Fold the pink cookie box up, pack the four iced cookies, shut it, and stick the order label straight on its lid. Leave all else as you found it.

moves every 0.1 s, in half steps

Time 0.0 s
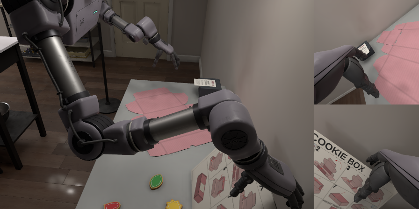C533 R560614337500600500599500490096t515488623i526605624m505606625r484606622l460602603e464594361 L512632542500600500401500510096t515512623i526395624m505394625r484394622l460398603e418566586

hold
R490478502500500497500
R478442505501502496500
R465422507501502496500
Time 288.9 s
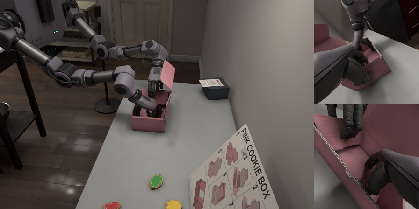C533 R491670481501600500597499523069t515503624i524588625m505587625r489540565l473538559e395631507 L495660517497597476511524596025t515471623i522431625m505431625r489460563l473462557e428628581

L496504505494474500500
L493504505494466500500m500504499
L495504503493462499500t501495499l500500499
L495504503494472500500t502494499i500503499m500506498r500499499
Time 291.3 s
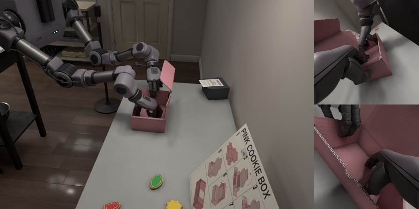C533 R492670481501600500597499522069t515502624i524587625m505586625r489540565l473538559e395631507 L495661518505595471485530594012t514464622i522439625m505435625r488458557l472461552e417639582

Lt506475489m500518491
hold
hold
hold
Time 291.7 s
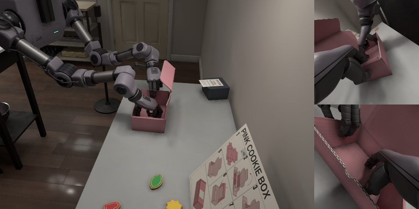C533 R492670481501600500597499522069t515502624i524587625m505586625r489540565l473538559e395631507 L495661518505595471485530594011t515463622i522439625m505435625r488457556l472460551e417640582

L490520499
L489524501
L487528502
L486534504t504476489i499513495m500516493r500500499
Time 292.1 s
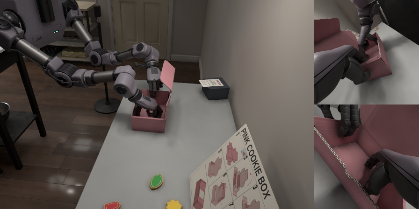C533 R492670481501600500597499522069t515502624i524586625m505586625r489540565l473538559e395631507 L495662518506595471485530594009t515462621i522440624m505435625r488457556l472460551e417640582

L485538503
L483542504
L482544503
L482544503t504482493
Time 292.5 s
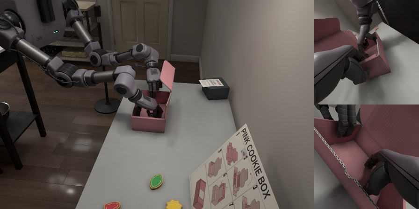C533 R492670481501600500597499523069t515502624i524586625m505587625r489540565l473538559e395631507 L495663519507595470485531594004t514457619i522440624m505436624r488457555l472460551e416641583

hold
hold
hold
L485524495t503487496i499510497m500513495l500500499
L489508491t503491497i499508497m500511496
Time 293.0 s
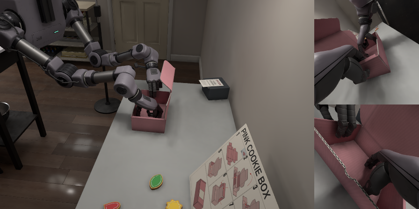C533 R492670481501600500597499523069t515502624i524586625m505587625r489540565l473538559e395631507 L495663519506595470485531594004t514457619i522440624m505436625r488457555l472460551e416641583

L493494484t503493498i500506498m500510497
L496484480t503493498i500504498m500508497
L496488483t503492498i500501500m500505498
Li500499501m500502499
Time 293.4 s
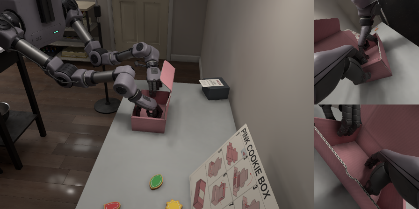C533 R491670481501600499597499522070t514503624i524588625m505588625r489540565l473538559e395631507 L495661517504596472485529595009t513466623i521443623m505440624r488457555l472460550e418639581

Lt504488496i500498501m500501500
Lt504486496i500501500m500501500
Lt504486495
Lm500501499
L495500496t505483494i500502499l500500501
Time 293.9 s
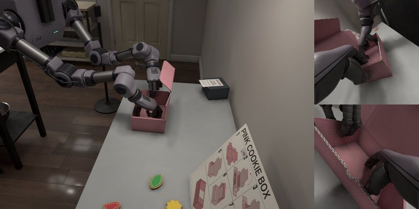C533 R491670481501600499597499522070t514503624i524588625m505588625r489540565l473538559e395631507 L495661517504596471485529595011t513466623i521442624m505438625r488457555l472460550e418638581

L494504498t506473488i500506497m500506497r500500501
L493510499t506471487i499507497m500508497
L492516501t506470487i499509497m500509497
L490520499t507472487m500510497
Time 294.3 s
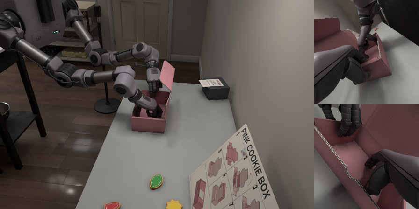C533 R492670481501600499597499522070t514502624i524588625m505588625r489540565l473538559e395631507 L495661517505596471485529594006t513462622i521443623m505438624r488457556l472460551e417639581

L490524499t507474488r500500499
L487528500t507476489i499510496
L487534500t505479491m500514494
L486536501
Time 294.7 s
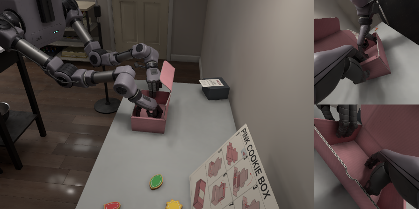C533 R492670481501600499597499522070t514502624i524587625m505587625r489540565l473538559e395631507 L495662518506595471485530594004t513459621i521442624m505438625r488457555l472460551e416640582

L486536501
hold
hold
L490520494509500505500t505485495i499508497m500512495l500500499
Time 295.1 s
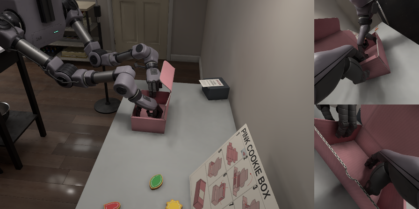C533 R492670481501600499597499523070t514502624i524587625m505587625r489540565l473538559e395631507 L494663518506595470485531594003t512459620i521442624m505438625r488457555l472460551e416641582

L493506489513500506500t505488496i499507498m500511496
L497494485515500505500t505489497i500506498m500510496
L499486483515500505500t504489497i500504499m500508497
L497490485t504488496i500502499m500506497
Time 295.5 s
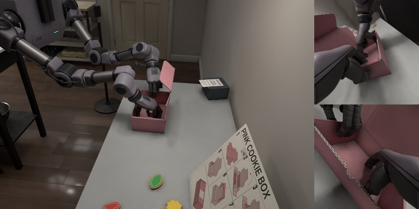C533 R491670481501600499597499522070t514503624i524588625m505588625r489540565l473538559e395631507 L495661517503598480484520597007t512464623i521444624m505440625r488457555l472460550e418636578

L498496490t504486495i500500499m500503498
L495506496i500499500m500502499
L493514499t504486495
L490520502
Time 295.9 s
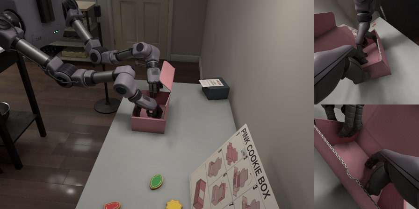C533 R492670481501600499597499522071t513502624i524588625m505588625r489540565l473538559e395631507 L495661517503598481484519597008t513464623i521443623m505440624r488457555l472460550e419635577

L487526502
L486534504t503488496
L485540505t504489497i500502499m500505498
L485542505
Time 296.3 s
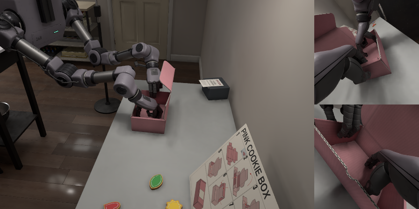C533 R492670481501600499597499523071t513502624i524587625m505587625r489540565l473538559e395631507 L495662517505598480485521597007t513463622i521443624m505440624r488457556l472460550e417637578

hold
hold
Li500501500
hold
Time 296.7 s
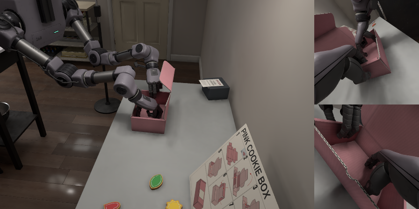C533 R492670481501600499597499523071t514501624i524587625m505587625r489540565l473538559e395631507 L495662517506598480485521597007t513464623i521444623m505441624r488457557l472460550e417637578

hold
hold
hold
L492522501t503491498m500503499r500500499
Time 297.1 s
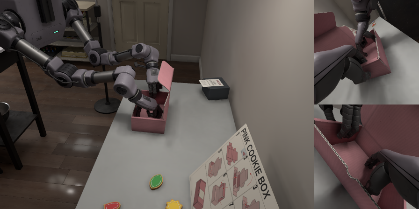C533 R492670481501600499597499523071t514501624i524587625m505587625r489540565l473538559e395631507 L495662517507598480485521597006t513464623i521444623m505441624r488457557l472460550e417637578

L497508497t501497499m500501499
L500500497502500507500t500500499i500499500m500499500r500500501
L501496498t500500499r500500501
R489528507 L500496500t500500499i500498500m500499500
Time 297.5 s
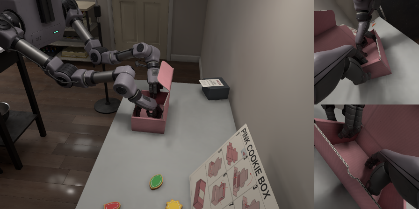C533 R491670481501600499597499523071t514502624i524588625m505588625r489540565l473538559e395631507 L495662516503598481485519597010t513467623i521444623m505440624r488457557l472460550e419635577

Lt500499500i500498500m500498500
Lt500501500i500497500m500497500
Lt501504501i501494501m500494501r500501502l500501502
Lt502506501i501492502r500502504l500501504
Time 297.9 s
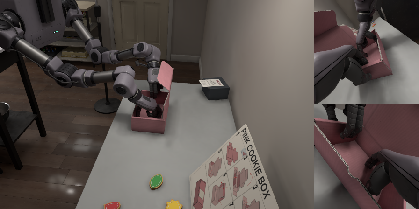C533 R491670481501600499597499523071t514503624i524588625m505588625r489540565l473538559e395631507 L496661516503598481485519597014t512469623i522441623m505437624r488457557l472460550e420634577

Lt503506501i501493502m500496501r500501505l500501505
Lt502503501i500495501r500501505l500501505
Lr500501504l500501504
L496504505m500499500r500502503l500501504
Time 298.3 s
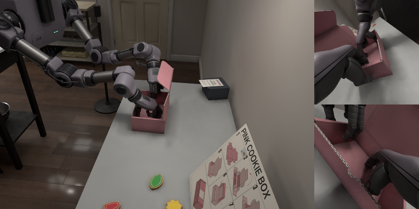C533 R491670481501600499597499523071t514503624i524588625m505588625r489540565l473538559e395631507 L496661516503598481485519597027t515475625i522433625m505433625r489459564l473462557e420634577

Li500499500r500501502
L496504505
Lr500500501
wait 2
L495484503
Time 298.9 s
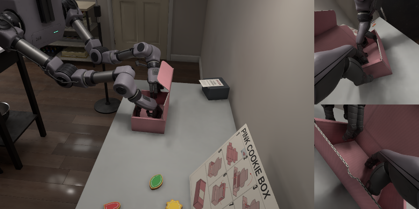C533 R491670481501600499597499523071t514503624i524588625m505588625r489540565l473538559e395631507 L496661516503598481485519597028t515474625i522432625m505432625r489460566l473462559e420635578

L495464503
L497448503
L499446507499498502500t500501500i500499500m500499500
L510462535489492509500t500505500i500495500m500495500
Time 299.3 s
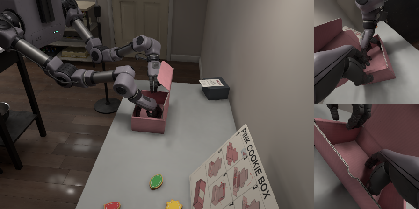C533 R491670481501600499597499523071t514503624i524588625m505588625r489540565l473538559e395631507 L496653517503598481485519597028t515474625i522432625m505432625r489460566l473462559e421632577

L519486564482486518500t500508500i501492500m500492500
L523496575480482523500t500511500i501490500m500490500
L522492566482480524500t500511500i501490500m500489500
L524490558484480525500
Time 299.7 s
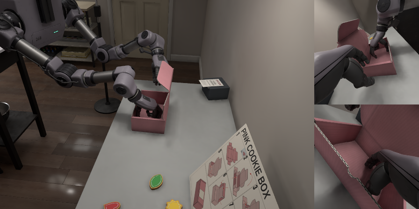C533 R491670481501600499597499523071t514503624i524588625m505588625r489540565l473538559e395631507 L501647530492594467468529590050t515485625i523421625m505421625r489460566l473462559e426637591

L526490546485480524500m500496500
L528488538486478525500
L530488533485478527500i500499500
L530488526485478524500
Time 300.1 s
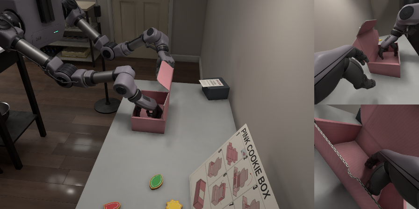C533 R491670481501600499597499523071t514503624i524588625m505588625r489540565l473538559e395631507 L507644538481587454449531580057t515489625i524417625m505417625r489460566l473462559e431636600

L533490520486480522500
L534492513485480524500
L538490511485478524500
L535492509485478524500
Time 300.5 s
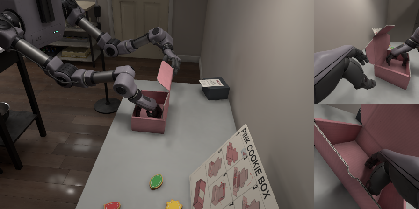C533 R491670481501600499597499523071t514503624i524588625m505588625r489540565l473538559e395631507 L515641540474577441432529567058t515490625i524417625m505417625r489460566l473462559e435632604

L536492504483478523500
L537496500483478523500
L537496497482478521500
L534498495483478520500
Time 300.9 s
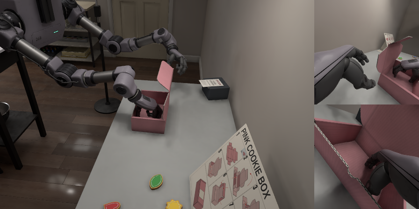C533 R491670481501600499597499523071t514502624i524588625m505588625r489540565l473538559e395631507 L524638539473563427417524551058t515490625i524417625m505417625r489460566l473462559e439628605

L532498490483480520500
L530500486482480521500
L528502482482478521500
L524504475483478520500
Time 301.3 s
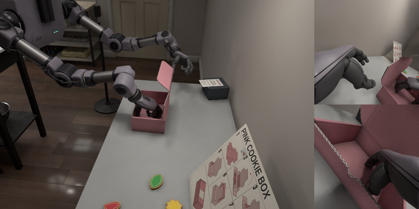C533 R491670481501600499597499523071t514502624i524588625m505588625r489540565l473538559e395631507 L531637536476548416408516535058t515490625i524417625m505417625r489460566l473462559e441624603

L520504467482478521500
L515504461482478521500
L509506455480480520500
L502504457484484515500
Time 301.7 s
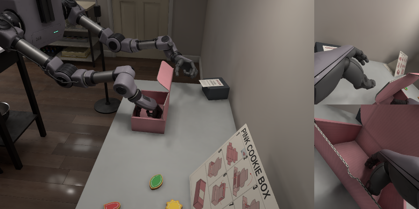C533 R491670481501600499597499523071t514503624i524588625m505588625r489540565l473538559e395631507 L536637526484532407402505519058t515490625i524417625m505417625r489460566l473462559e440622597

L497504466488488511500
L496502483495492506500
hold
L496502502500500500500
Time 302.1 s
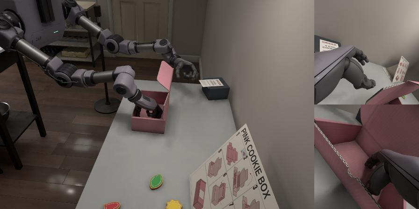C533 R491670481501600499597499523071t514503624i524588625m505588625r489540565l473538559e395631507 L536636522488526404401500512058t515490625i524417625m505417625r489460566l473462559e439623594

hold
hold
L478504507
L458502509
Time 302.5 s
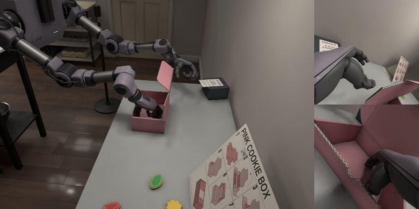C533 R492670481501600499597499523071t514502624i524588625m505588625r489540565l473538559e395631507 L536636522488526404401500513058t515490625i524417625m505417625r489460566l473462559e437625594

L450504510
L452502509
L452504507
L450508500
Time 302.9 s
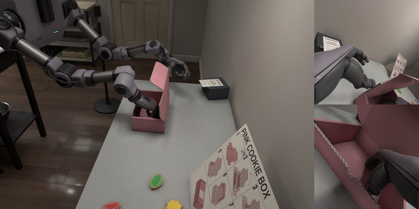C533 R491670481501600499597499523071t514502624i524588625m505588625r489540565l473538559e395631507 L525636523488526404401500512056t515488625i524417625m505417625r489460566l473462559e428637595

L454510492t500502499
L458510485t500499499i500502500m500502500
L468506473i500501500m500501500
L479500463t500495500i500504500m500504500r500500499l500500499
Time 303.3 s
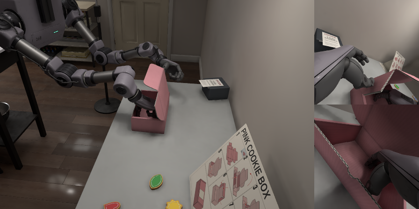C533 R491670481501600499597499523071t513502624i524588625m505588625r489540565l473538559e395631507 L518637520488526404401500513050t515483623i524418625m505418625r489460566l473462559e421642593

L490496457t501486498i499509499m500509498r500500497l500500497
L499494452t502484498i499511499m500510498
L502498452t503478495i499514498m500513497r500500497l500500498
L501500456t503479494i499514498m500513497r500500497l500500498
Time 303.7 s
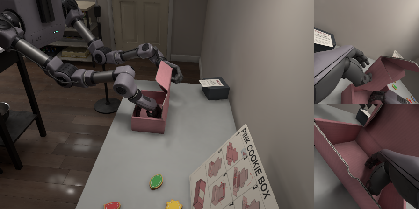C533 R491670481501600499597499522071t513502624i524588625m505588625r489540565l473538559e395631507 L517636511487526404401500513022t515466621i523430624m505429623r489460563l473462557e422639587

L496500470t502488497i499508499m500508499r500500497l500500498
L498500487t501497501i500505500m500504501r500500497l500500498
Lt500505503i500502500m500500502r500499497l500499498
L497502497t500503502i500503500m500501501l500499498
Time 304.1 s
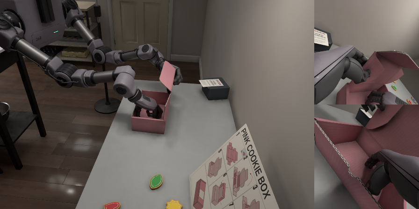C533 R492670481501600499597499522070t513503624i524589625m505588625r489540565l473538559e395631507 L518636508488526404401500513007t516459620i522436624m505437623r489460559l473462554e422637584

Lt501491496i500506498m500505498l500499498
Lt502485494i500507498m500506497r500499499
Lt502483493i499509498m500508497l500499499
Lr500499499
